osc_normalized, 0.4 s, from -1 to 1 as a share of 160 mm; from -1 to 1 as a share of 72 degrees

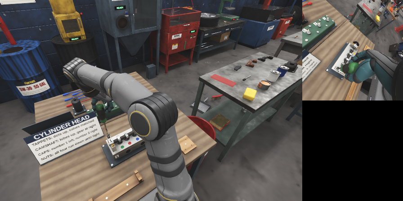R 509 51 306, 10 36 -93, -14 -92 -37, 30, tips 10 20 104, 21 61 105, 6 64 105. Base. Camera 11 113 753, 64 -41 -65, -54 -84 0

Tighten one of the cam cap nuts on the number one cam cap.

[-0.002, 0.003, -0.008, -0.099, -0.012, 0.433, 0.10, -0.027, -0.070, 0.008, 0.004, 0.058, 0.008, 0.004, 0.059, 0.007, 0.000, 0.000, 0.000]
